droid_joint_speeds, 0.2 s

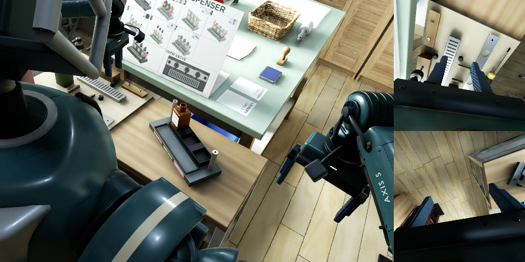R joints 111 76 -88 117 -75 107 -136, 358 -341 1080, 0 1 -100, 1 100 1, 110. L joints 82 59 -80 91 86 -93 135, 494 342 947, 1 -1 -100, -97 -24 -1, 46. Torso joints 384. Base. Camera -88 -310 1536, 64 34 -69, 59 -79 16

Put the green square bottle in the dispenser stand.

[0.02, -0.01, 0.01, -0.01, 0.02, 0.02, 0.00, 0.00, 0.04, 0.43, -0.07, -0.15, 0.06, 0.09, 0.19, 0.58, -0.009, 0.000, 0.000, 0.00]
